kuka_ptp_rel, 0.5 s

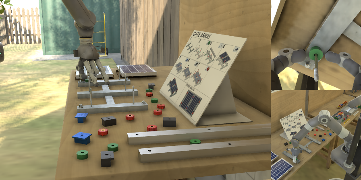R joints -49 42 -5 104 -5 40 80, 444 383 25, 0 0 -100, 65 -76 0, 37, tips 0 -31 158, 30 120 161, 0 29 159, -30 122 160. Torso joints 803. Base. Camera 704 -1070 348, -2 97 -25, 100 2 -1

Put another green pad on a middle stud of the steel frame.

PTP_REL {A1 -0.48, A2 -6.29, A3 -1.02, A4 0.67, A5 -2.22, A6 6.56, A7 -1.62}
GRIP(36.7)
SET_index({index_x 0.0, index_y 2.1, index_z -2.0})
SET_ring({ring_x 0.0, ring_y -0.3, ring_z 0.1})
